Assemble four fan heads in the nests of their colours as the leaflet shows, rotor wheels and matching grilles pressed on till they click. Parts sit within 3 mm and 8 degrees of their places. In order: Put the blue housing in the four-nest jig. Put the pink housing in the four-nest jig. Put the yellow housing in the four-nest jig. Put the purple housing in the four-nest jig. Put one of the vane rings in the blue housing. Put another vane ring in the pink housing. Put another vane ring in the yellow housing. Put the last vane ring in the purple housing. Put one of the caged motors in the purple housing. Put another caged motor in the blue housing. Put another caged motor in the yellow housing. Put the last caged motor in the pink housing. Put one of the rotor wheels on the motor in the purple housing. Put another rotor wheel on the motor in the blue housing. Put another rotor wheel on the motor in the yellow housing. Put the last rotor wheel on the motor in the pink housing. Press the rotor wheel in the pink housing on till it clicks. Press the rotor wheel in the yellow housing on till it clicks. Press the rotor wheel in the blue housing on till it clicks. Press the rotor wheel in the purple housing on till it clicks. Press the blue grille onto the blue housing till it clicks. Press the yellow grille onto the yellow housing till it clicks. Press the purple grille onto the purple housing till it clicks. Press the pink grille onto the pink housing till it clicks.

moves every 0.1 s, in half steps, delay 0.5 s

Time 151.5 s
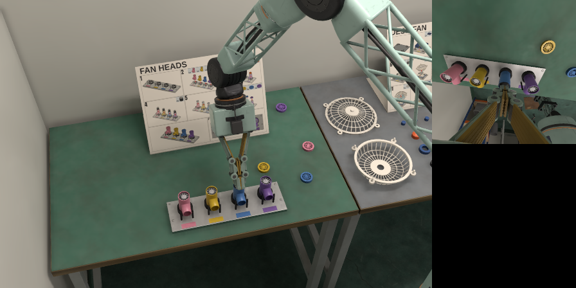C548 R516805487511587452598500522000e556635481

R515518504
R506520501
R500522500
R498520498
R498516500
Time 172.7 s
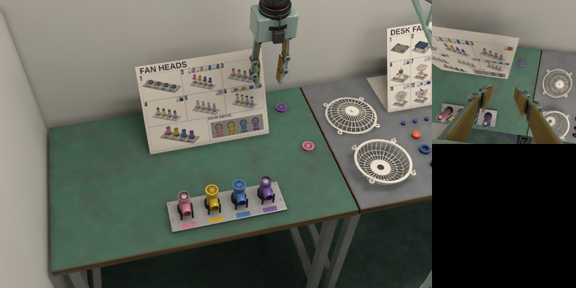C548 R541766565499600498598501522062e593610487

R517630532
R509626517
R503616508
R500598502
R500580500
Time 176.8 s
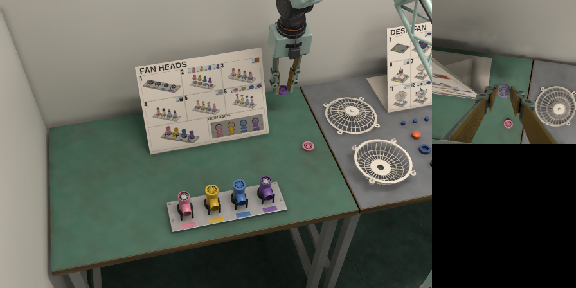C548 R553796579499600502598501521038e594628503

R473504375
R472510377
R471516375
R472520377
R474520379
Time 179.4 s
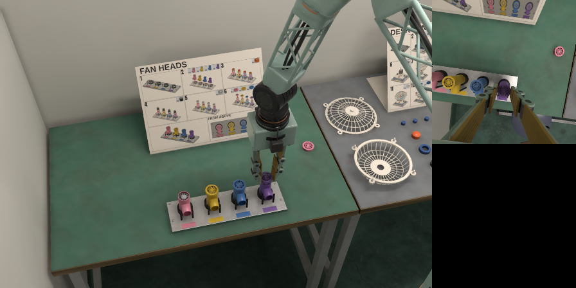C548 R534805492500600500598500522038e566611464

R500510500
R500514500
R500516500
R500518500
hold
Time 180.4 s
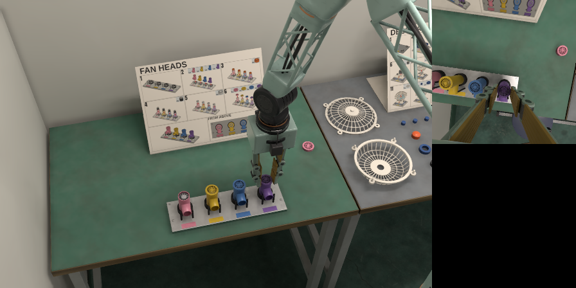C548 R534808492500600500598500522038e565612465

R500498500
hold
hold
hold
R500500500500500500525
hold
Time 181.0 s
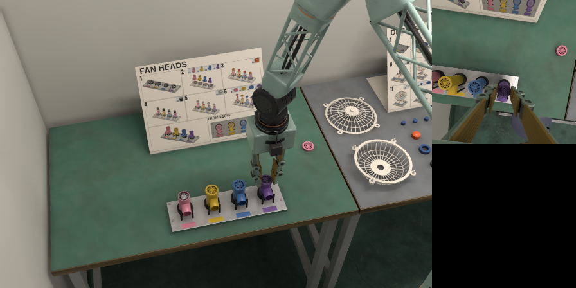C548 R534808492500600500598500522038e565612465

hold
hold
hold
hold
R500492502
R500478502
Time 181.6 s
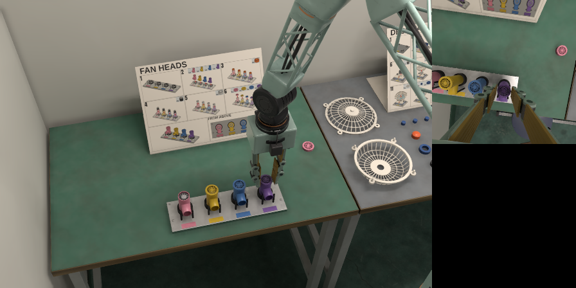C548 R534808492500600500598500522057e565612465

R510466515
R530462536
R553472564
R569490588
R579510601
R584524602
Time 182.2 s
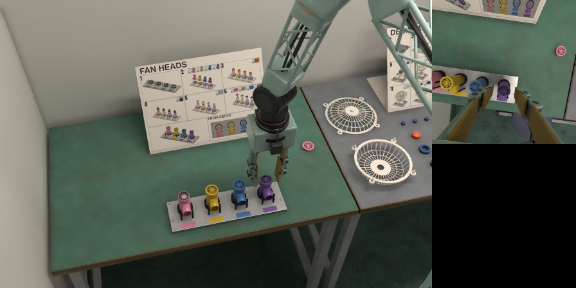C548 R534804492500600500598500522063e568609464

R583532600
R581538600504500497500
R576544593
R568546582
R553550566
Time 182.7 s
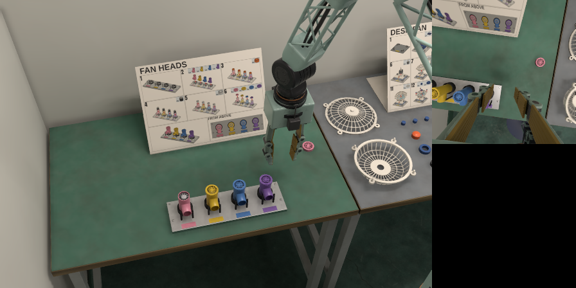C548 R551801513499600499598501522063e584609479

R537550543
R520544525
R508534511
R500520502
hold
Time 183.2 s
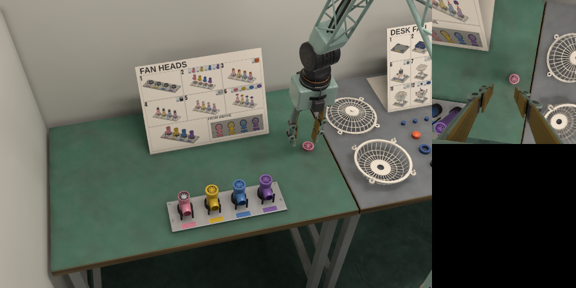C548 R571812538499600498598501522063e596621499

hold
hold
R500508498
R498516498
R498522498
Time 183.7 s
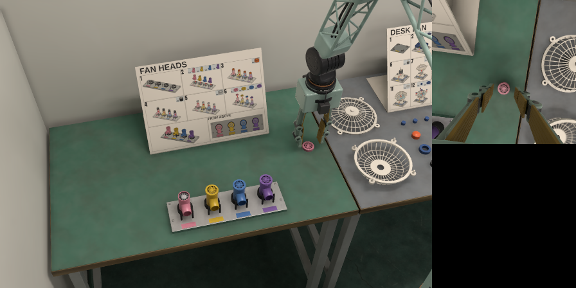C548 R575821542500600499598500522063e595627504

R500522498
R500518500
R500512500
hold
hold
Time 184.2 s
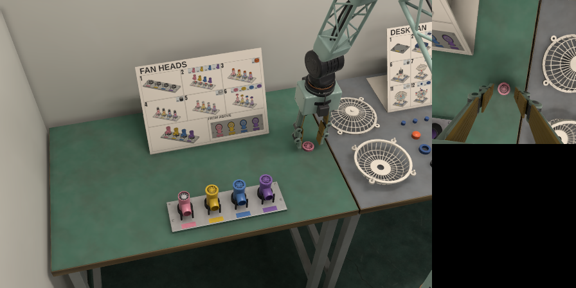C548 R575823542500600500598500522063e594629505

hold
R500500500500500500467
hold
hold
hold
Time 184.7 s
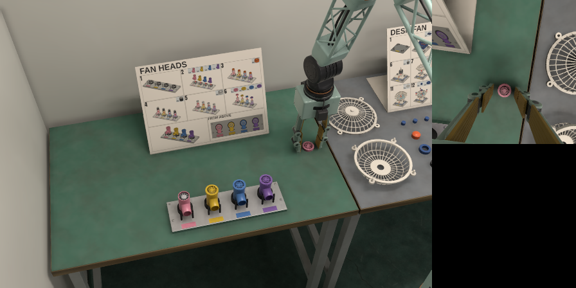C548 R575826542500600500598500522063e593631506

hold
hold
R500492500500500500491
R498480500
R487462492
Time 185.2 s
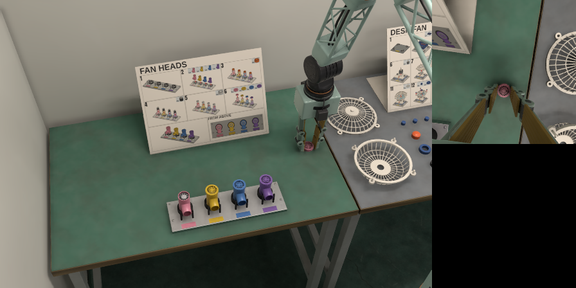C548 R575826542500600500598500522038e593631506

R468444479
R441438463
R414444447
R399458438
R392466433
R390472433
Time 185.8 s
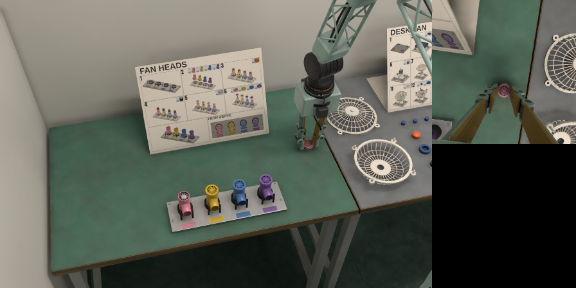C548 R573821541500600500598500522038e593625501

R392478433
R392482433
R389482431
R389484431
R391486431
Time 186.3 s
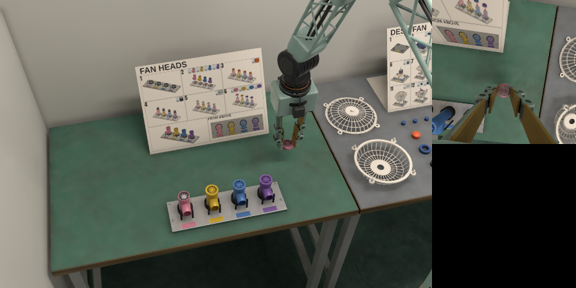C548 R548807526501600502598498521038e577616482

R390488433
R387490431
R391492431
R391494431
R396498436
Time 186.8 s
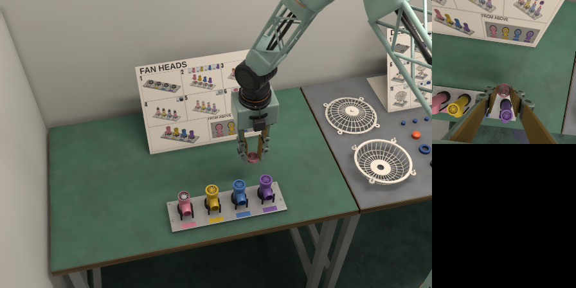C548 R519802507502600501598498521038e561616465

R405502442
R421506452
R437510462
R457514475
R478516487
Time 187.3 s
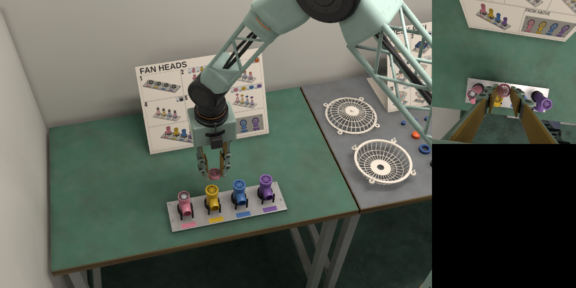C548 R489799489502600501598498522038e546620451

R491516497
hold
hold
hold
R500500500
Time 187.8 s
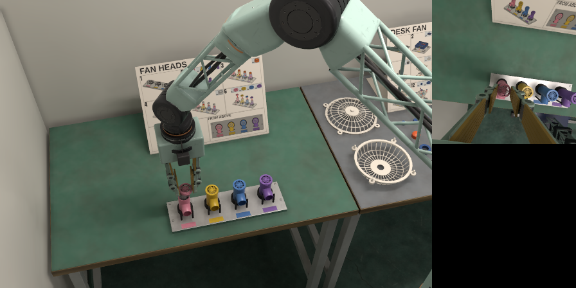C548 R472801478501600501598498522038e538626444

R500502500
R500506500
R500510500
R500510500
R500510500
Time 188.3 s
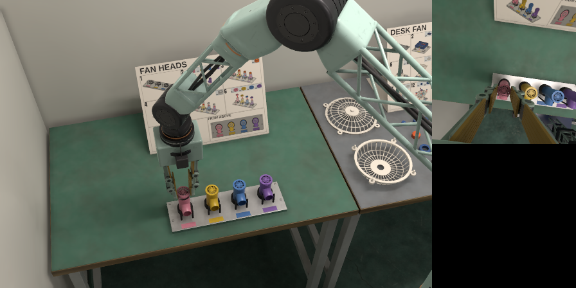C548 R472803478500600500598500522038e538626445

R500510500
R500510500
R500510500
R500512500
R500512500
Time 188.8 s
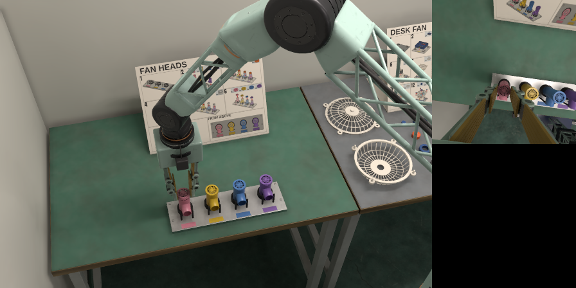C548 R472805478500600500598500522038e537628445

R500512500
R500514500
R500518500
hold
R500520500
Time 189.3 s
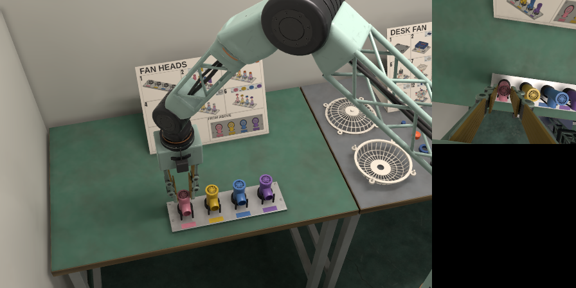C548 R472807478500600500598500522038e536629446

hold
R500518500
R500514500
R500510500
R500504500
R500502500
hold
hold
R500502500500500500537
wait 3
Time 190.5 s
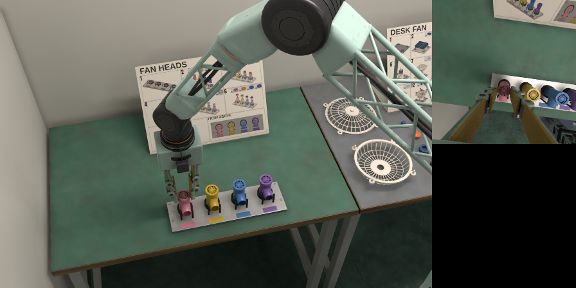C548 R472807478500600500598500522038e536629446

hold
hold
R500494500
R500482500
R500460502
R503434504
